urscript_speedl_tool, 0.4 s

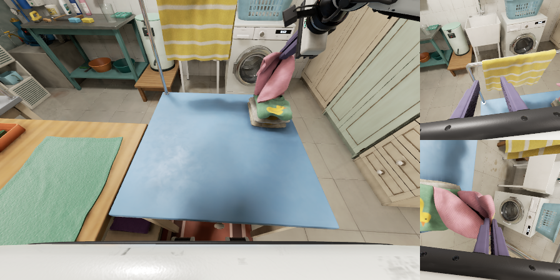R 256 198 531, 3 70 72, 2 -72 70, 5. L -152 21 512, 4 58 81, 100 0 -5, 50. Base. Head 0 52. Camera 1228, 0 79 61, 100 0 0

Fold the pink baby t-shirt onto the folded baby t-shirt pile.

speedl(in_tool([0.000, 0.000, 0.000, 0.00, 0.00, 0.00]), a=5) # right
rq_move(241) # right
speedl(in_tool([0.000, 0.000, 0.000, 0.00, 0.00, 0.00]), a=5) # left
rq_move(155) # left
set_base([0.000, 0.000, 0.000])
set_head([0.00, 0.00])
